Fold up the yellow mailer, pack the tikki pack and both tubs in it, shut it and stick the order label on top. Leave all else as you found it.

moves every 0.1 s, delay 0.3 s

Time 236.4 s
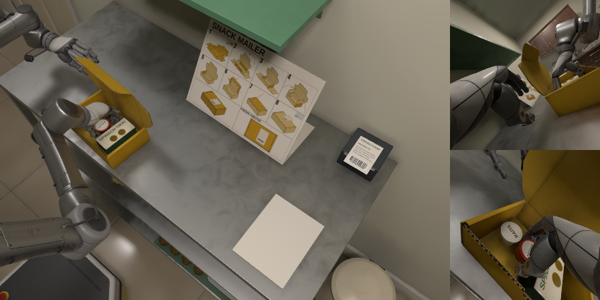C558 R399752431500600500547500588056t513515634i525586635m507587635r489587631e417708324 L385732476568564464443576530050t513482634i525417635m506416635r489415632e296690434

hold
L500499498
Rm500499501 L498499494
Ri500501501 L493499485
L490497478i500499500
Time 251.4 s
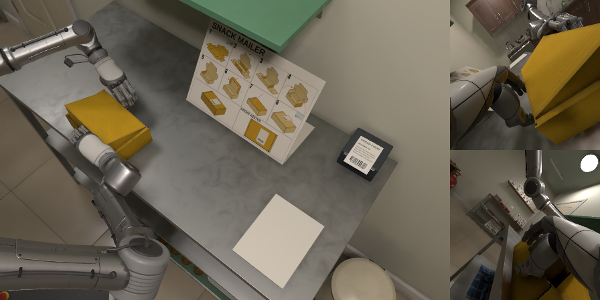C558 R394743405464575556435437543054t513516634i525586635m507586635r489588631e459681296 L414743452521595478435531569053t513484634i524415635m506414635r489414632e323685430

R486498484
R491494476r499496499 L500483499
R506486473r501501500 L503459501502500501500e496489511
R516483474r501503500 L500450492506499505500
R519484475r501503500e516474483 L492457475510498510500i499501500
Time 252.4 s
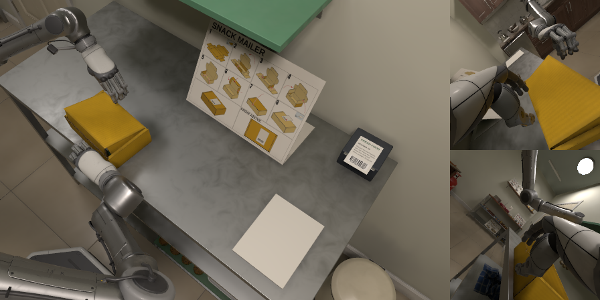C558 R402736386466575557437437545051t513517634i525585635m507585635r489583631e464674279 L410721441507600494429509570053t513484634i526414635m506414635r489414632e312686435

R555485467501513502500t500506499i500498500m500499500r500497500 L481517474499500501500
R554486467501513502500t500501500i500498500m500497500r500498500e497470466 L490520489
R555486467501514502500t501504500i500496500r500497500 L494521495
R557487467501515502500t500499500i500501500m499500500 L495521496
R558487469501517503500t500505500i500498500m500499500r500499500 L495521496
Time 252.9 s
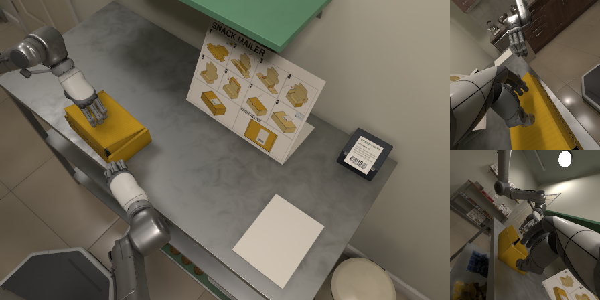C558 R432727367477573565451434557034t515527634i525576635m507577635r489574631e463660253 L398723421500600501428499569053t513484634i525414635m506414635r489414632e300694431

R558488472501520503500t500501500m500498500 L495519497
R559489475501523503500t500502500i500498500m500499500e491486480 L496514498i500499500
R560490477501525503500t500499500m500499500e492489484 L497509499
R561491479502526503500e493492487
R561491479502527503500m500499500 L496492501t500497500i500503500m501503500r500503500
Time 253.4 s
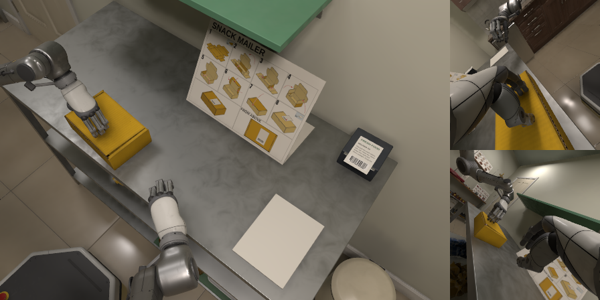C558 R465721351494571570475431568026t515530634i525572635m506573635r489572631e460645238 L397734419500600500428500569053t513484634i525415635m506414635r489414632e296698427

R561491479501527503500 L491469504t501494500i500507500m501506500r500506500
R561490478501527503500 L484449507499500501500t501491500i500510500e495485516
R561490478501527503500 L475444509t501496500i500505500m500505500r500505500
R557491480501526503500 L469446511498500501500t501497500i500504500m500505500r500505500
R552491482501523503500e506495508 L467447513498500502500t500501500i499500500m500501500
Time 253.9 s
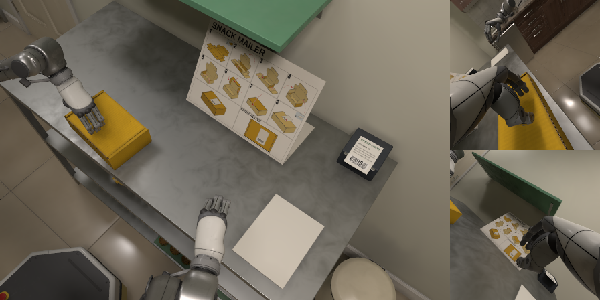C558 R499716339522570568514429569027t515529634i525572635m506572635r489572631e456640231 L394727420500600500428500569045t514480634i525419635m507419635r489418632e295698428

R539493487500518502500e506495508 L467448513t500495499i500504499m500501499r500503500
R520496493 L468448513498500502500t500501500i500501500m500501500
R505499497 L472455510498500502500t500498500m500502500
L483474505t500494499i500502500
R499499499500501500500 Lt500501500i500500501m499500500
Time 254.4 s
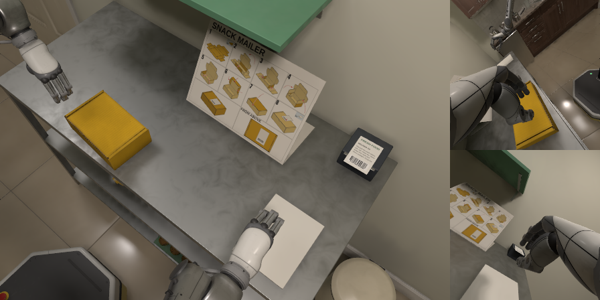C558 R526712330542571557542429557027t515529634i525572635m506572635r489572631e457637232 L378699426498600498428500569034t514475634i525425635m507423635r489424632e286687438

R499499500 Lt499500500i500501500
Li500499500
Lm500501501
Lm501501500
hold
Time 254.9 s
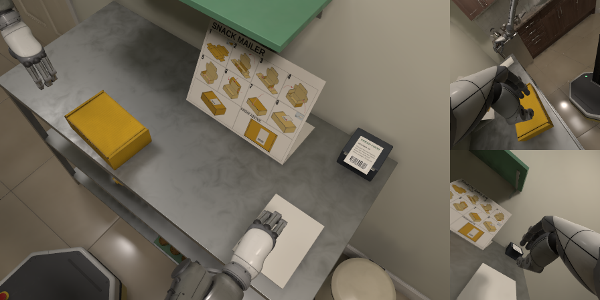C558 R527712329543571556543429556027t515529634i525572635m506572635r489572631e457637232 L373690428497600497428500569032t515474634i525426636m506424635r489425632e282680443

R498498500 L498499501
R498498500
hold
L498500500
hold
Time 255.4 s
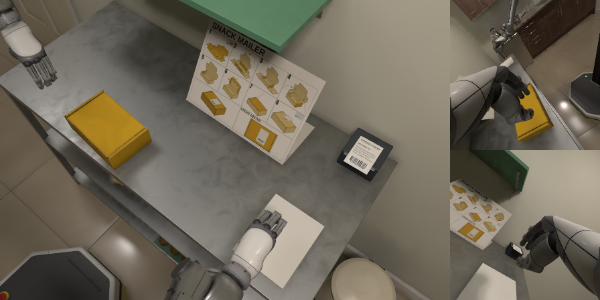C558 R527712329543571556543429556027t515529634i525572635m506572635r489572631e457637232 L373690428497600497428500569032t515474634i525425635m507425635r489425632e282680443

hold
B505496500
B516488500
B528479500
B538472500
B544468500
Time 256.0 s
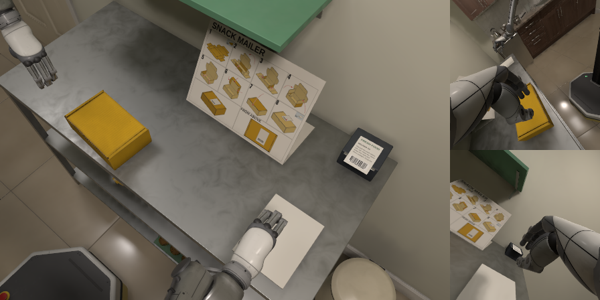C558 R528711329543570556543429556027t515529634i525572635m506572635r489572631e458637232 L373690429497600497428500569032t515474634i525425635m507425635r489425632e283680443

B545468500
B541470500
B533476500
B522484500
B509493500
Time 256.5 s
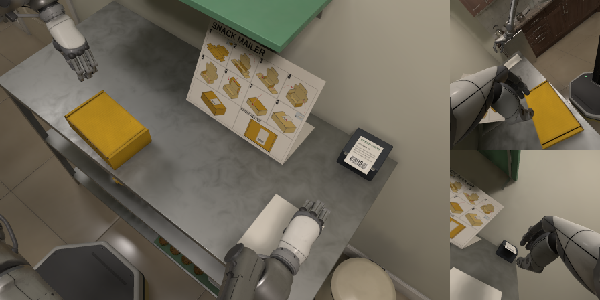C558 R556713337543571556543430556027t515529634i525572635m506572635r489572631e482637239 L402690436496600496428500569032t515474634i525425635m507425635r489425632e307680450

hold
hold
hold
hold
hold
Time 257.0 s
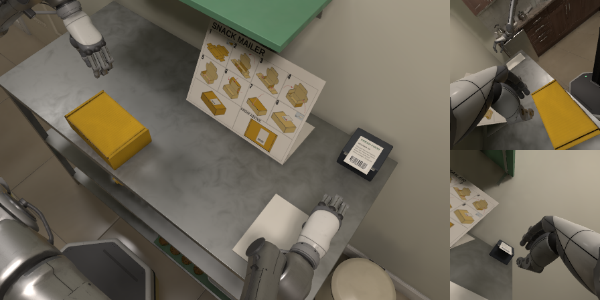C558 R563711339543571556543429556027t515529634i525572635m506572635r489572631e494636242 L409690438497600497428500569032t515474634i525425635m507425635r489425632e318680453

hold
L497498499500500500500
hold
L497499500
L499500500
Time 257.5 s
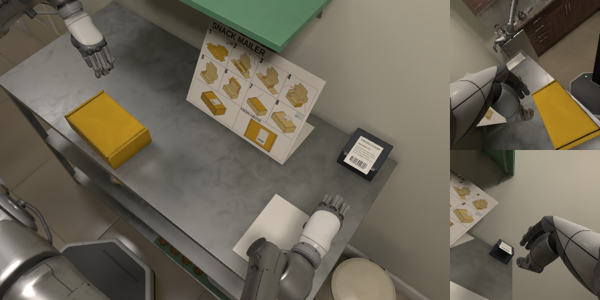C558 R564712339543571556543429556027t515529634i525572635m506572635r489572631e494637242 L410690438496600496428500569032t515474634i525425635m507425635r489425632e319680453

Re505496507
Re508490511
Re509488513
Re508489512
Re508489512
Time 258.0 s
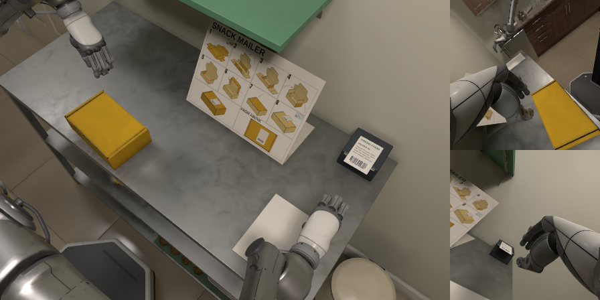C558 R564712339543571556543429556027t515529634i525572635m506572635r489572631e495636243 L410690438496600496428500569032t515474634i525425635m507425635r489425632e319680453

Re508490512
Re507491512 Le501499500
Re507491512 Le501498500
Re505494510
hold
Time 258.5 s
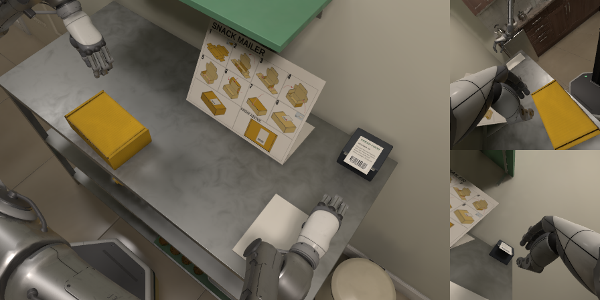C558 R563712339543571556543429556027t515529634i525572635m506572635r489572631e499629249 L409690438496600497428500569032t515474634i525425635m507425635r489425632e319680453

hold
hold
hold
R513495518499500501500
R527492537497500502500
R532490546496500503500
